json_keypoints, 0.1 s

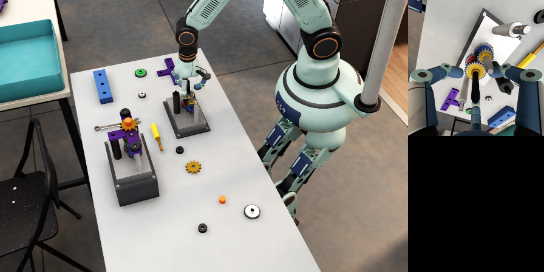R 385 -182 113, 0 0 -100, 98 -19 0, 49, tips 0 -33 133, 29 16 135, -28 16 134. Base. Camera 899 843 1147, -33 -58 -75, -87 49 1
{"arm": {"points": [384.2, -181.4, 233.4, 350.6, -175.1, 113.2, 418.7, -188.4, 113.5], "thumb": [0.0, -32.8, 133.4], "index": [28.6, 16.1, 134.5], "middle": [-28.2, 16.0, 134.3]}, "base": [0.0, 0.0, 0.000]}

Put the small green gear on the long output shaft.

{"arm": {"points": [382.4, -182.7, 276.4, 353.0, -177.2, 156.3, 412.5, -188.8, 156.5], "thumb": [0.0, -27.8, 132.2], "index": [24.8, 14.1, 132.4], "middle": [-24.5, 13.9, 132.3]}, "base": [-0.1, 0.0, 0.000]}
